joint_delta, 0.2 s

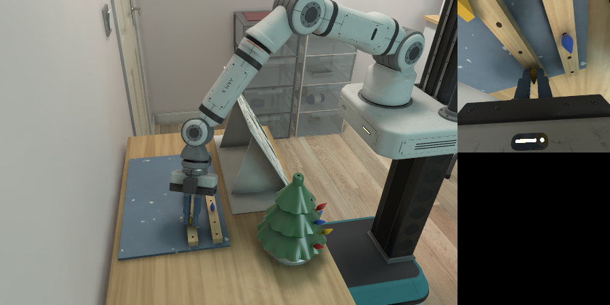R joints -17 64 76 -135 -31 91, 712 286 841, 16 43 -89, -94 35 0, 11. Torso joints 586. Base. Camera 732 964 1494, -14 -82 -56, -99 17 0

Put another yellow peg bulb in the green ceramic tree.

R500490505494496508489 B500500500
